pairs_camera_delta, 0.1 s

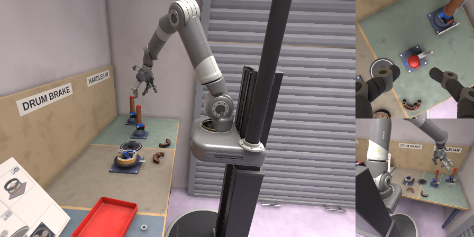R -246 -162 1236, -33 78 53, 55 -30 78, 50, tips 0 -37 176, 30 124 157, 0 36 178, -30 123 159. Base. Camera 636, 4 -93 -38

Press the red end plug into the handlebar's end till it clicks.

position x=+7 y=-25 z=-16 rotation rx=-0.2 ry=+0.0 rz=-0.2 grip=+1 thumb thumb_x=+0 thumb_y=+0 thumb_z=+0 index index_x=+0 index_y=+0 index_z=+0 middle middle_x=+0 middle_y=+1 middle_z=+0 ring ring_x=+0 ring_y=+1 ring_z=-2 | base forward=+0 left=+0 turn_left=+0.0
